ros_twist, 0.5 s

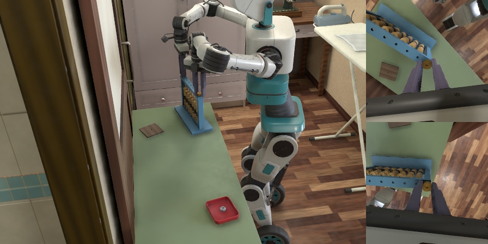R 458 -49 215, 0 1 -100, 38 -92 -1, 22. L 348 166 215, 0 0 -100, -93 36 0, 23. Base. Camera 141 1799 1081, 15 -84 -53, -99 -14 -5

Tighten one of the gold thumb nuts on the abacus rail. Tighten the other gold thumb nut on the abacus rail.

right_twist: {linear: {x: 0.000, y: 0.000, z: 0.000}, angular: {x: 0.00, y: -0.01, z: -1.93}}
right_gripper: {position: 0.000}
left_twist: {linear: {x: 0.000, y: 0.000, z: -0.002}, angular: {x: 0.00, y: 0.00, z: -1.92}}
left_gripper: {position: 0.000}
cmd_vel: {linear: {x: 0.000, y: 0.000}, angular: {z: 0.000}}
